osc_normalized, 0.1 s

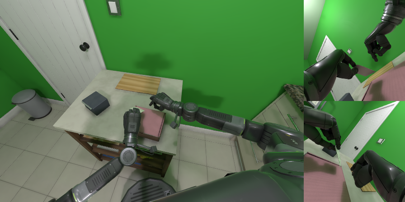R 488 -127 123, 51 45 -74, 55 49 68, 0, tips 21 44 80, 18 48 125, 6 44 74, -10 40 66, -22 38 60. L 446 -38 147, 90 -15 -40, -36 24 -90, 0, tips 14 -41 123, 17 -51 125, 6 -45 63, -10 -43 56, -22 -42 51. Base. Head -15 49. Camera 67 -21 649, 64 -17 -75, -25 -97 0

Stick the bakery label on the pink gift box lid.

[0.005, 0.003, 0.000, 0.000, 0.000, 0.000, 1.00, 0.000, 0.000, 0.000, 0.000, 0.000, 0.000, 0.000, 0.000, 0.000, 0.000, 0.000, 0.000, 0.000, 0.000, 0.000, -0.038, -0.071, -0.003, 0.004, 0.006, 0.017, 1.00, 0.000, 0.000, 0.000, 0.000, 0.000, 0.000, 0.000, 0.000, 0.000, 0.000, 0.000, 0.000, 0.000, 0.000, 0.000, 0.000, 0.000, 0.000, 0.000, 0.000]
